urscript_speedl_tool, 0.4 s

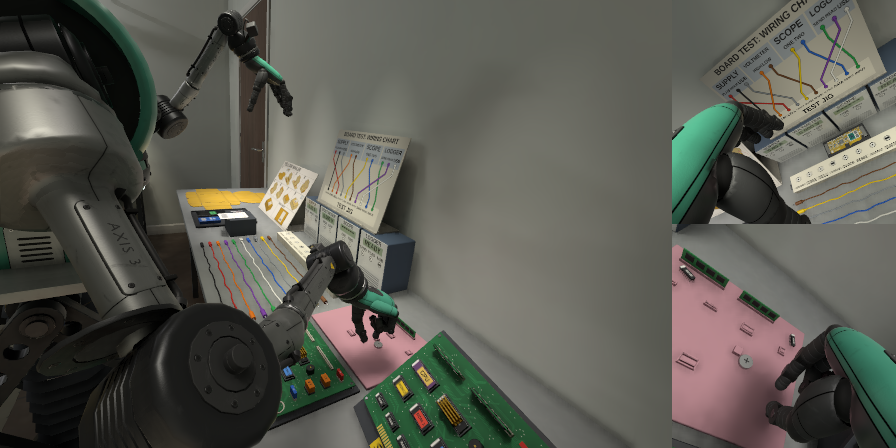R 109 411 532, 6 100 1, 91 -5 42, 5, tips 15 33 124, 16 61 125, 6 45 72, -10 40 65, -21 39 57. L -190 -20 930, 0 100 0, -82 0 -57, 96, tips 15 12 123, 21 -106 124, 4 -106 125, -13 -107 122, -28 -104 102. Base. Camera 478, 3 31 95, 100 -9 0

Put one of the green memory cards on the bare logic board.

speedl(in_tool([0.083, 0.216, 0.012, 0.10, 0.00, -0.04]), a=5) # right
rq_move(242) # right
set_thumb([0.000, 0.000, 0.000]) # right
set_index([0.000, 0.000, 0.000]) # right
set_middle([0.001, -0.001, 0.003]) # right
set_ring([0.000, 0.000, 0.000]) # right
set_little([0.000, 0.000, 0.007]) # right
speedl(in_tool([0.000, 0.000, 0.000, 0.00, 0.00, 0.00]), a=5) # left
rq_move(0) # left
set_thumb([0.000, 0.000, 0.000]) # left
set_index([0.000, 0.000, 0.000]) # left
set_middle([0.000, 0.000, 0.000]) # left
set_ring([0.000, 0.000, 0.000]) # left
set_little([0.000, 0.000, 0.000]) # left
set_base([0.000, 0.000, 0.000])
